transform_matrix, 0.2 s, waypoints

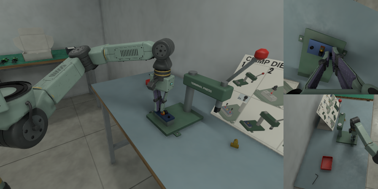R 673 -174 68, 0 0 -100, -1 100 0, 7. Base. Camera 211 -467 416, 67 58 -47, 65 -76 -1
matrix: -1.000 -0.011 0.003 0.673 -0.011 1.000 -0.003 -0.174 -0.003 -0.003 -1.000 0.068; gripper: 0.007
base: 0.000 0.000 0.000

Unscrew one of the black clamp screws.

matrix: -0.879 -0.477 0.004 0.674 -0.477 0.879 -0.001 -0.174 -0.003 -0.003 -1.000 0.068; gripper: 0.006
